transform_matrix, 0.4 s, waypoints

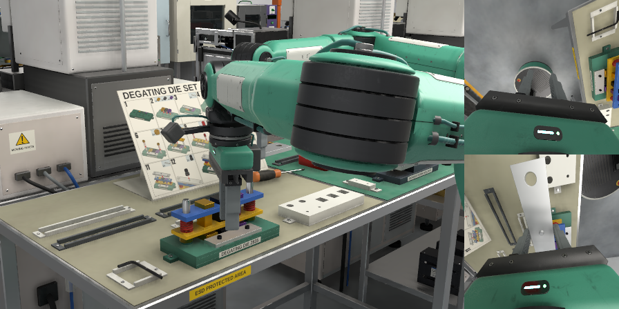R 596 -57 169, -1 -1 -100, -94 35 1, 48. L 453 354 179, 0 0 -100, 61 -79 0, 35. Base. Camera 74 1137 522, 42 -87 -27, -90 -43 1
right matrix: -0.348 -0.937 -0.009 0.596 -0.937 0.348 -0.010 -0.057 0.013 0.005 -1.000 0.169; gripper: 0.048
left matrix: 0.794 0.608 0.000 0.453 0.608 -0.794 0.002 0.354 0.002 -0.002 -1.000 0.179; gripper: 0.035
base: 0.000 0.000 0.000

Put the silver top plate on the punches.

right matrix: -0.347 -0.938 -0.004 0.606 -0.938 0.347 -0.006 0.073 0.007 0.002 -1.000 0.163; gripper: 0.038
left matrix: 0.794 0.608 0.001 0.452 0.608 -0.794 0.001 0.354 0.002 0.000 -1.000 0.180
